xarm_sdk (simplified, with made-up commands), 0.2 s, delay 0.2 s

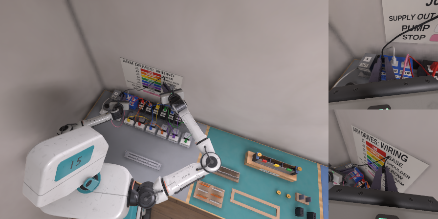R 663 -252 375, 81 37 -46, 42 -91 0, 11. L 729 62 110, 86 8 -50, 9 -100 0, 11. Base. Camera -33 -299 1274, 51 3 -86, 11 -99 3
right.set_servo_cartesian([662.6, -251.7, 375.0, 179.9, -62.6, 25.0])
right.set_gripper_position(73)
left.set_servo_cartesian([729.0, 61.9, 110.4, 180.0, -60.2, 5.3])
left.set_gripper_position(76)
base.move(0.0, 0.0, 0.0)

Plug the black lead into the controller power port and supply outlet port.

right.set_servo_cartesian([665.5, -251.7, 373.2, 180.1, -62.5, 24.9])
right.set_gripper_position(0)
left.set_servo_cartesian([729.2, 62.4, 83.2, 180.1, -58.0, 5.2])
left.set_gripper_position(0)
base.move(0.0, -0.1, 0.0)
